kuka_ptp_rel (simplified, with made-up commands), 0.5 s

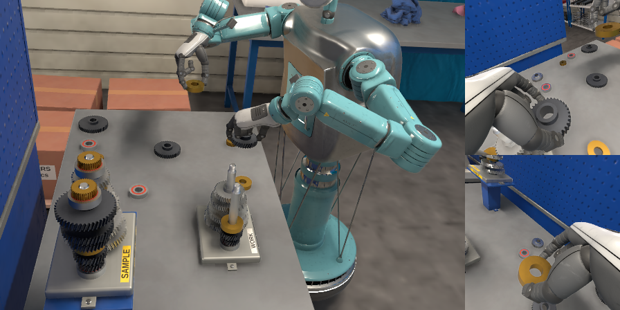R joints 90 10 -52 98 54 -91 70, 541 60 261, -7 42 -91, 98 17 0, 29, tips 16 17 124, 16 76 125, 6 45 63. L joints 73 79 -43 114 101 -67 26, 482 296 223, -11 -41 -91, -97 25 0, 37, tips 14 -11 124, 16 -83 125, 6 -45 63. Torso joints 218. Base. Camera 956 1228 879, -36 -74 -57, -92 37 10

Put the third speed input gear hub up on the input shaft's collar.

R: PTP_REL {A1 -0.25, A2 0.08, A3 -0.09, A4 -0.03, A5 -0.09, A6 0.20, A7 -0.08}
R: GRIP(13.9)
L: PTP_REL {A1 6.25, A2 -6.84, A3 1.34, A4 -27.96, A5 2.73, A6 -13.15, A7 -20.49}
L: GRIP(22.3)
L: SET_thumb({thumb_x 0.0, thumb_y 12.1, thumb_z 5.1})
L: SET_index({index_x -2.0, index_y -12.1, index_z 5.8})
SET_torso({t1 1.4})
